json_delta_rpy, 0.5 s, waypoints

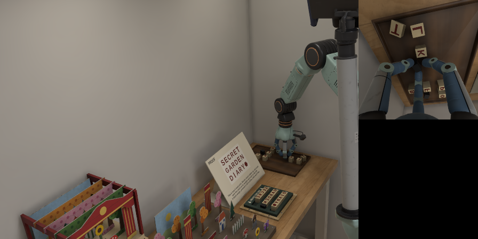R 509 -6 26, 0 0 -100, 18 98 0, 22, tips 0 -19 147, 16 9 146, -17 11 147. Base. Camera -822 1017 943, 86 -33 -39, -40 -91 -10

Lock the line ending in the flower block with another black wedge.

{"arm": {"position": {"x": -0.2, "y": 0.0, "z": 0.4}, "rotation": {"roll": 0.0, "pitch": -0.1, "yaw": 0.8}, "grip": 0.12, "thumb": {"thumb_x": 0.0, "thumb_y": -1.3, "thumb_z": -0.2}, "index": {"index_x": -7.7, "index_y": -4.7, "index_z": 0.9}, "middle": {"middle_x": -1.4, "middle_y": -0.2, "middle_z": -0.3}}}
